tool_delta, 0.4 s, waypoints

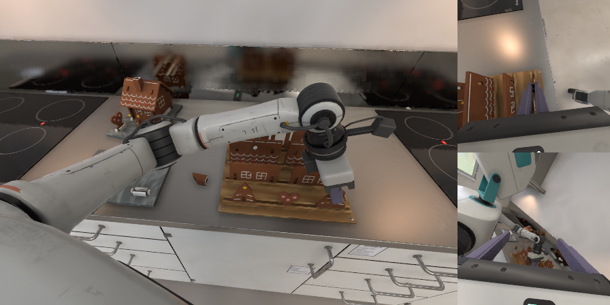R 286 41 -36, -68 7 73, 67 -35 66, 128. L 255 390 249, 44 90 -5, -9 -1 -100, 7. Base. Head 25 44. Camera 454, 0 70 71, 100 0 0

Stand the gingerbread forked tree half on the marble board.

L513497442500500500501 B500500500 E500500
